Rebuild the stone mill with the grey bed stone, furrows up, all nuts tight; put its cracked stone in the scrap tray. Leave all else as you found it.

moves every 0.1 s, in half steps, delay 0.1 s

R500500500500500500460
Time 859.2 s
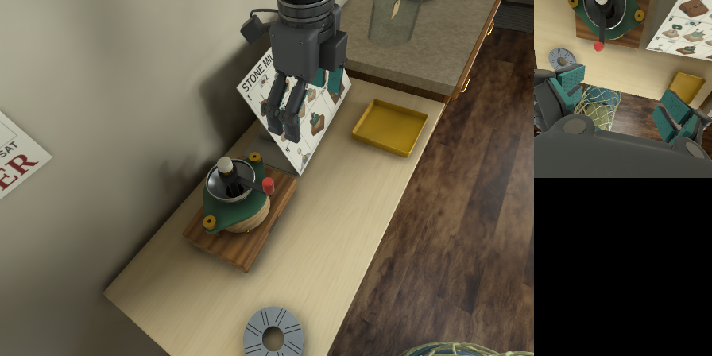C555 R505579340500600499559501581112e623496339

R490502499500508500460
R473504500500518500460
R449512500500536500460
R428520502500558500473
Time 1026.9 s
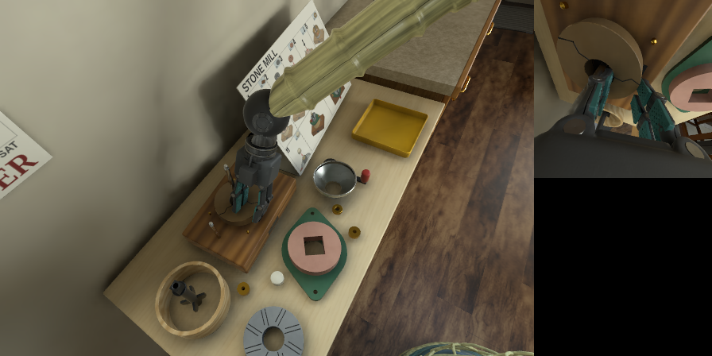C555 R472641335472591468587510451041e593527357

R503408499502500501500e530462485
R500398500e531460483
R500394500e531462483
R500394500e529464482
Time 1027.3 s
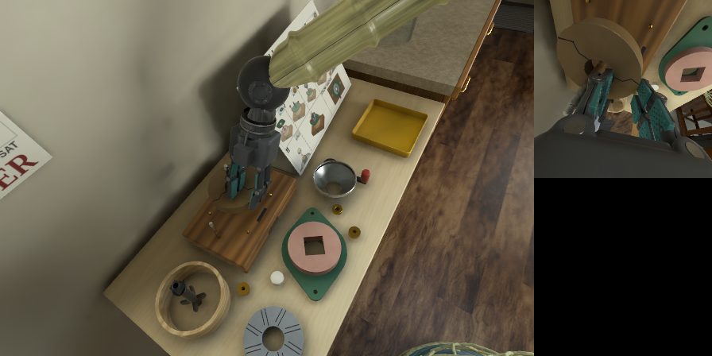C555 R473622334472591469587510451041e600519354

R502400501e527466481
R507416504e529474488
R518432514501496503500
R544442533502490501500
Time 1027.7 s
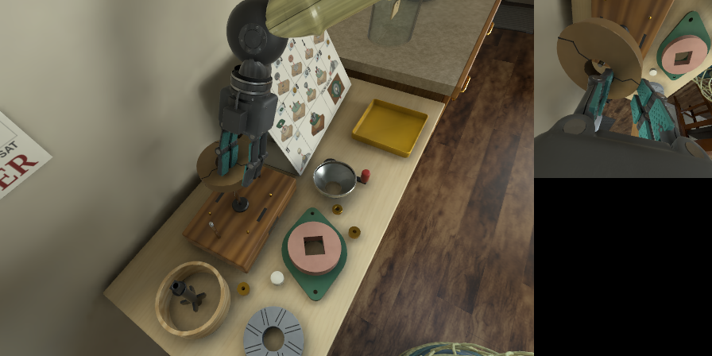C555 R474602335472591469587510452041e606513352

R568448549502488501500
R584466559502486501500e582504539
R592484561502482501500
R592508561502482501500
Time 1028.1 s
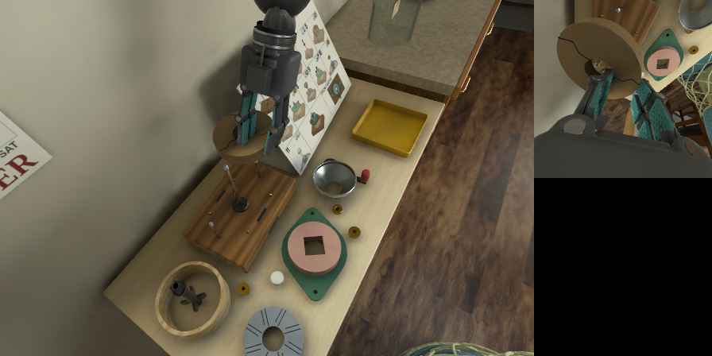C555 R489593346476591467591510460041e622513359

R590522561502484501500e577526542
R589534556502484501500e574532545
R587544556500484500500e571536542
R586550553500484500500e565538538
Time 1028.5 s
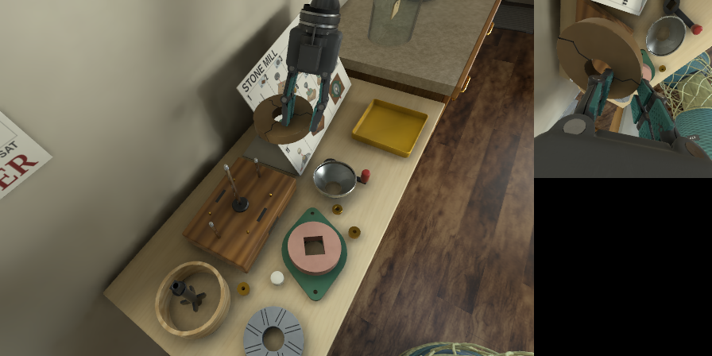C555 R509600359480591465595510472041e639520368

R582552552502486501500e567540534
R583554550502488501500e565540532
R583554548500488500500e564542531
R581554549500488500500e564544529
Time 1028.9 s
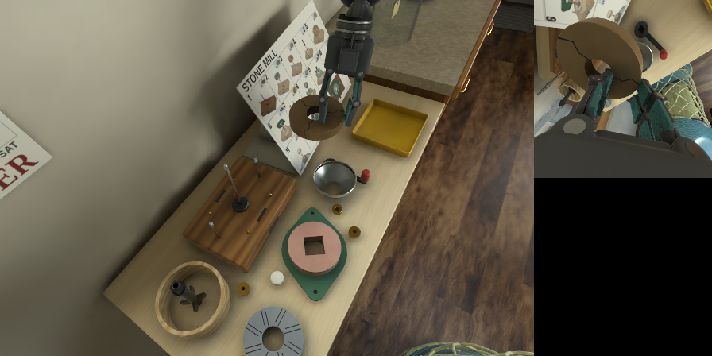C555 R527612371484591463598510482041e653529376

R580554551502488501500
R580554551501490503500
R583552550499490502500e567550520
R585550551500490500500e567554520
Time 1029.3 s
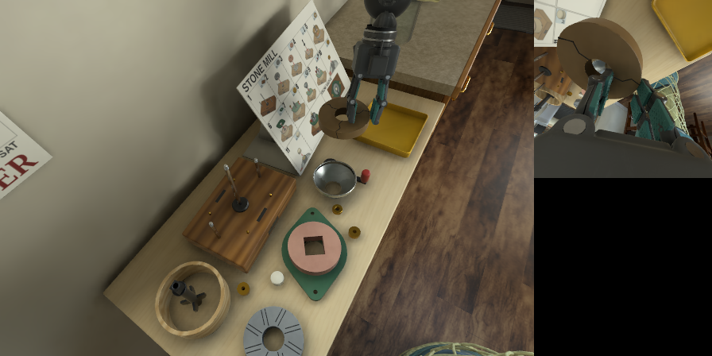C555 R545625383487591461599510490041e667539381

R582550552500490500500
R582548552499492502500
R582544552501492503500e565552508
R584542552502490501500e565554506
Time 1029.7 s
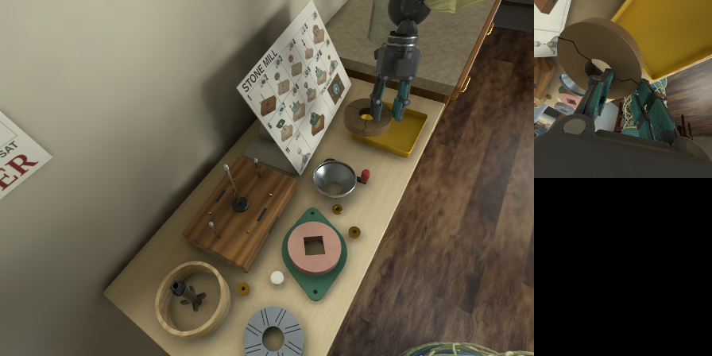C555 R563636394489591459599510496041e681550384

R580542551500492500500e558552504
R560536541499494502500e546542502
R540526526e529530501
R520512511
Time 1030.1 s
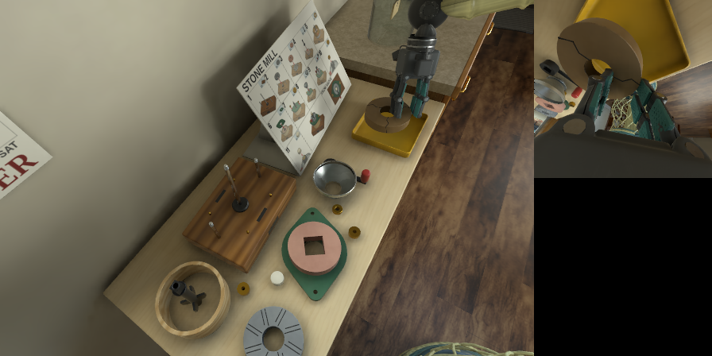C555 R578646405491590458599510501041e690559385

hold
hold
hold
hold
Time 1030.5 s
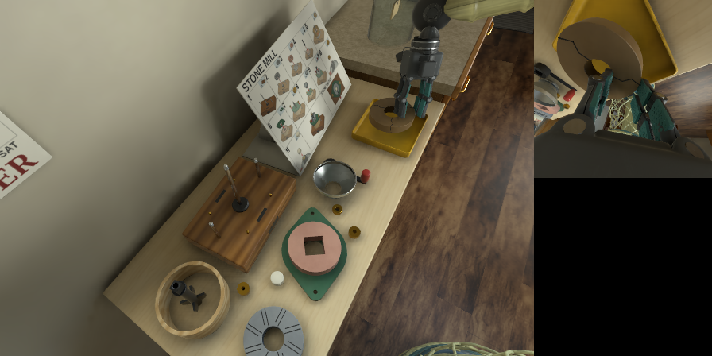C555 R580647406492591459599510502041e691559384

R499494497501500503500
R498506499
R499524502
R501538504
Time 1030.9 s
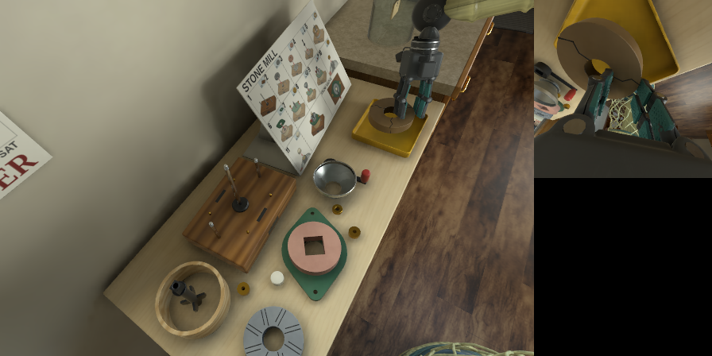C555 R579648405491591459599510502041e690560385

R503542505
R502534501e498516508
R499522497e500516506
R499510496
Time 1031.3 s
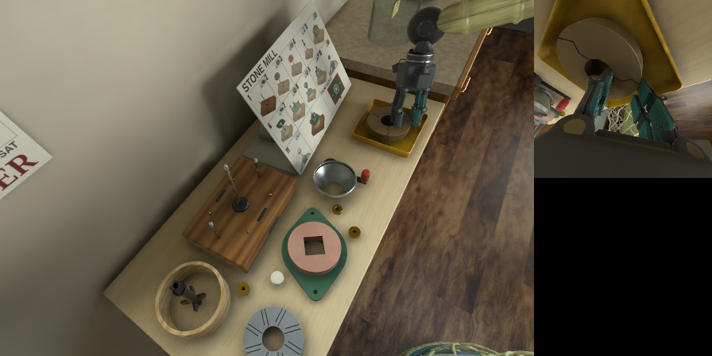C555 R580658406491591459599510502041e688562386

hold
hold
R499500497
hold
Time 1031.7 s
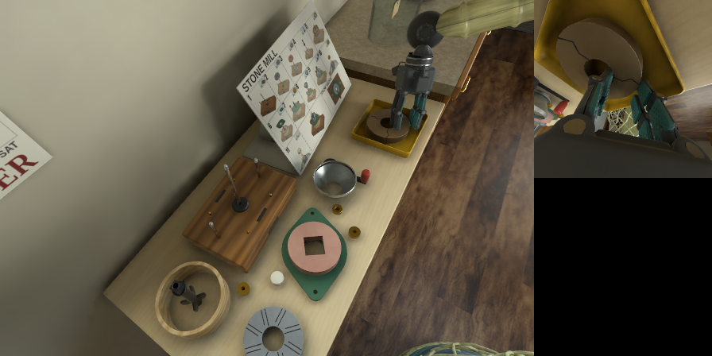C555 R580658406491591459599510502041e689563386

R502496501
hold
hold
hold
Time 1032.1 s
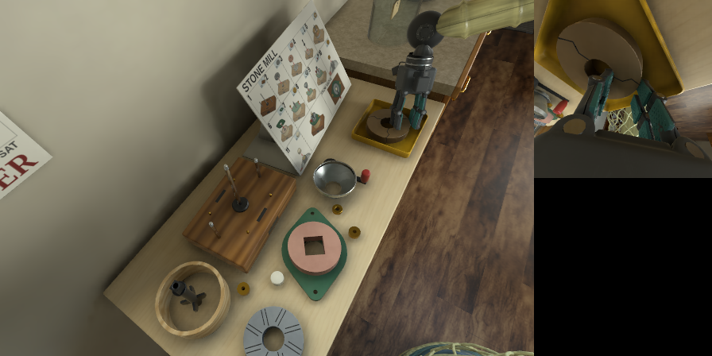C555 R580658406491591459599510502041e689563386

hold
hold
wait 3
R501498498500500500510
R501498498500500500505
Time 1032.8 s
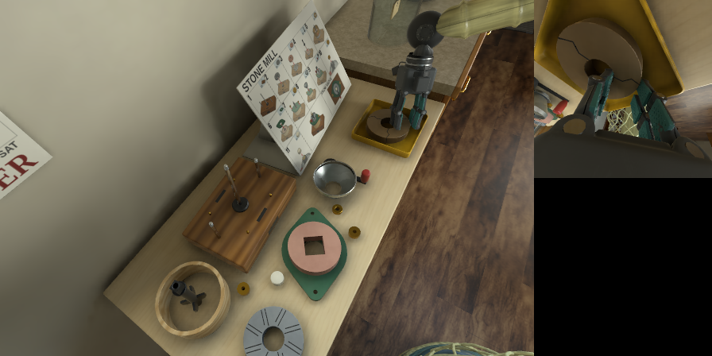C555 R580658406491591459599510502041e689562386

hold
hold
hold
hold
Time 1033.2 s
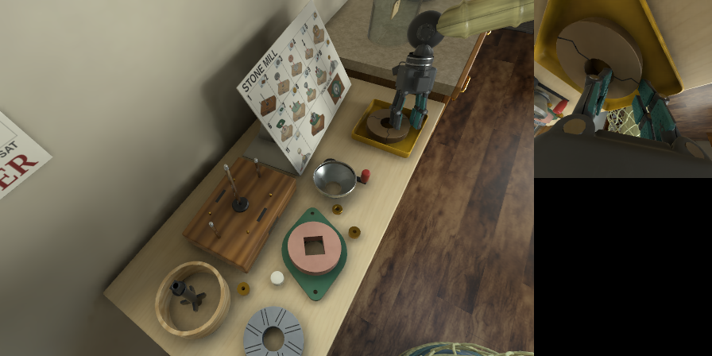C555 R580658406491591459599510502046e689563386

R499492497
R497480497
R499470497
R502462494
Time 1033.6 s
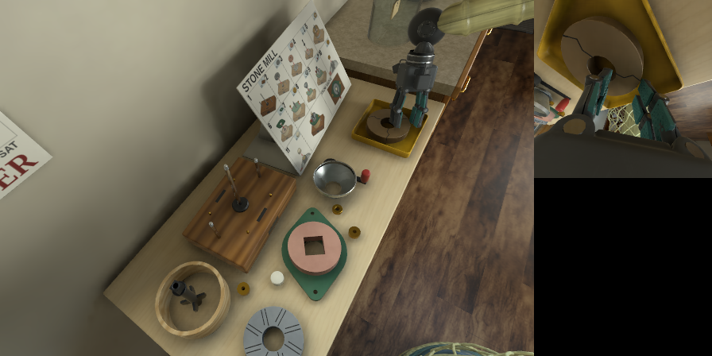C555 R580655406491591459599510502046e690561386

R496460480
R481462456e502486494
R465464434e491478495
R453466419e478468495
